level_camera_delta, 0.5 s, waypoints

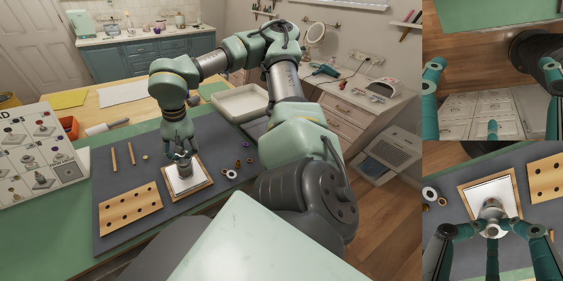R -92 394 333, 0 100 -1, -95 0 33, 21, tips 0 -18 146, 16 10 146, -16 9 146. L -490 291 -140, 0 100 0, 63 0 77, 142, tips 0 82 147, 71 -41 147, -71 -41 147. Base. Head -51 45. Camera 552, 0 71 71, 100 0 0

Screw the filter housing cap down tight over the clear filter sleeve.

R500515500500500500485t500523487i473483481m529484480 L500500500 B500500500
